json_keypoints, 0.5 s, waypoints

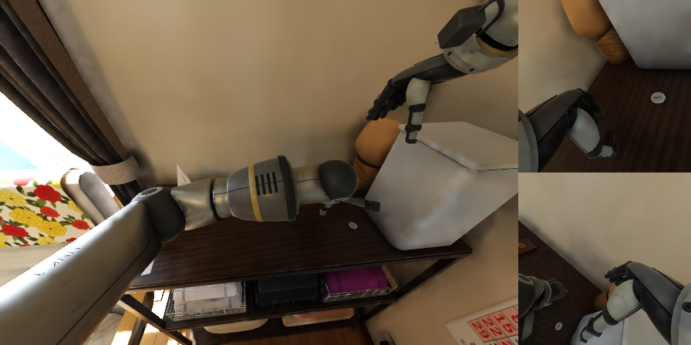R 548 -271 293, 0 0 -100, 100 0 0, 81, tips 13 -10 103, 18 89 104, 3 90 105, -11 90 102, -24 88 86. L 574 -214 43, 0 1 -100, -91 43 0, 16, tips 14 -19 91, 14 -60 92, 5 -36 62, -9 -34 55, -18 -33 50. Camera 276 -9 416, 78 -8 -62, -10 -99 0
{"right": {"points": [547.6, -271.3, 412.7, 497.2, -271.3, 292.8, 597.8, -271.4, 292.7], "thumb": [12.5, -10.3, 103.3], "index": [17.8, 89.0, 104.3], "middle": [3.3, 89.6, 105.3], "ring": [-10.6, 89.9, 102.2], "little": [-23.7, 87.8, 85.8]}, "left": {"points": [574.0, -214.8, 163.3, 557.9, -206.5, 43.3, 590.7, -221.9, 43.3], "thumb": [14.1, -19.3, 90.9], "index": [13.9, -59.8, 92.0], "middle": [5.5, -36.4, 62.3], "ring": [-8.7, -33.7, 55.2], "little": [-17.7, -32.5, 49.6]}}

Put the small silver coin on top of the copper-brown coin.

{"right": {"points": [547.4, -271.1, 412.7, 497.1, -271.0, 292.7, 597.7, -271.1, 292.7]}, "left": {"points": [543.1, -289.9, 144.3, 529.2, -278.7, 24.2, 557.8, -300.9, 24.3], "thumb": [14.0, -19.2, 90.9], "index": [13.9, -59.7, 92.0], "middle": [5.5, -36.4, 62.4], "ring": [-8.8, -34.0, 54.5], "little": [-18.2, -32.6, 49.4]}}
